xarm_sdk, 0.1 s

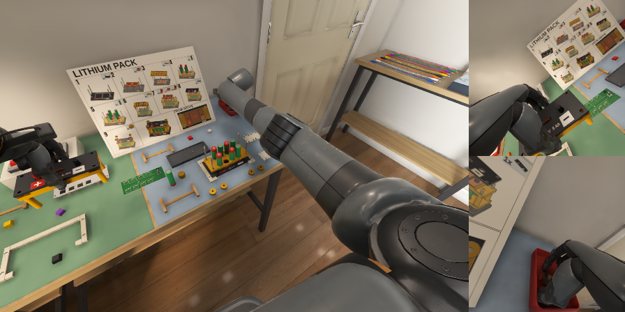R 845 -318 24, 14 1 -99, 96 -26 14, 21, tips 16 19 124, 26 69 125, 6 44 75, -13 40 67. L 512 217 181, 1 1 -100, -99 -14 -1, 54, tips 17 -10 124, 27 -81 125, 6 -81 124, -14 -43 56. Base. Camera 122 -31 504, 63 -27 -72, -40 -92 0
right.set_servo_cartesian([844.6, -318.0, 24.4, 172.1, -2.6, 75.3])
right.set_gripper_position(183)
right.move_thumb(16.4, 19.5, 123.9)
right.move_index(25.6, 69.5, 124.8)
right.move_middle(5.6, 43.9, 74.9)
right.move_ring(-13.1, 40.4, 66.6)
left.set_servo_cartesian([512.0, 216.9, 181.5, -179.6, 0.3, -81.9])
left.set_gripper_position(482)
left.move_thumb(17.4, -9.8, 123.8)
left.move_index(26.6, -80.9, 124.8)
left.move_middle(5.6, -80.5, 123.8)
left.move_ring(-13.6, -43.1, 56.3)
base.move(0.0, 0.0, 0.0)

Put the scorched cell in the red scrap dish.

right.set_servo_cartesian([844.3, -318.9, 24.2, 172.1, -2.6, 75.2])
right.set_gripper_position(176)
right.move_thumb(16.5, 20.5, 124.2)
right.move_index(25.1, 68.9, 124.5)
right.move_middle(5.6, 43.9, 75.0)
right.move_ring(-13.3, 40.4, 66.7)
left.set_servo_cartesian([512.9, 216.4, 181.8, -179.7, 0.4, -81.9])
left.set_gripper_position(353)
left.move_thumb(17.4, -32.8, 120.8)
left.move_index(25.7, -69.8, 123.7)
left.move_middle(5.6, -69.7, 121.2)
left.move_ring(-13.5, -43.2, 56.4)
